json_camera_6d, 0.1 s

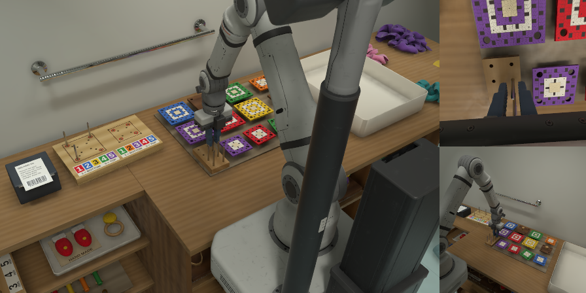R -21 -19 1459, -2 77 64, 83 -34 44, 17. Base. Camera 994, 2 -77 -64
{"arm": {"position": [-0.021, -0.019, 1.459], "rotation": [-0.554, -0.545, 0.629, 0.832, -0.343, 0.436], "gripper": 0.017}, "base": [0.000, 0.000, 0.000]}

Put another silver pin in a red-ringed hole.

{"arm": {"position": [-0.021, -0.019, 1.459], "rotation": [-0.554, -0.545, 0.629, 0.832, -0.342, 0.436], "gripper": 0.000}, "base": [0.000, 0.000, 0.000]}
